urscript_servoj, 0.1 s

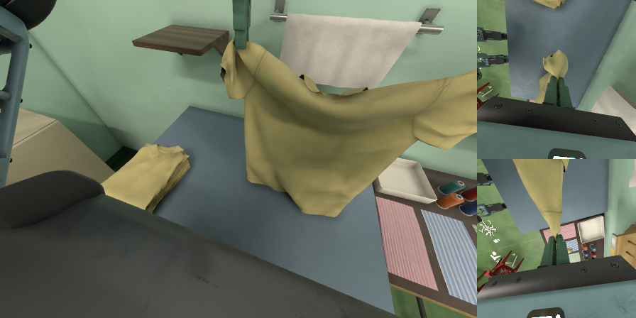R joints 150 36 -94 80 -64 111 -39, 506 -229 426, 0 0 -100, 100 -4 0, 4. L joints 149 24 -93 74 118 -108 143, 515 143 424, -1 -1 -100, 100 -1 -1, 3. Torso joints 417. Base. Head 20 52. Camera 179 26 518, 58 21 -78, 35 -94 0
servoj([2.6224, 0.6248, -1.6331, 1.3998, -1.1200, 1.9355, -0.6844]) # right
rq_move(247) # right
servoj([2.6044, 0.4212, -1.6294, 1.2917, 2.0666, -1.8826, 2.4956]) # left
rq_move(249) # left
set_torso([0.417])
set_base([0.000, 0.000, 0.0000])
set_head([0.3525, 0.9003])

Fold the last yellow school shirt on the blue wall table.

servoj([2.6623, 0.5688, -1.6170, 1.2831, -1.1181, 2.0075, -0.7536]) # right
rq_move(240) # right
servoj([2.6488, 0.3767, -1.6097, 1.1875, 2.0809, -1.9631, 2.4708]) # left
rq_move(255) # left
set_head([0.3512, 0.8984])
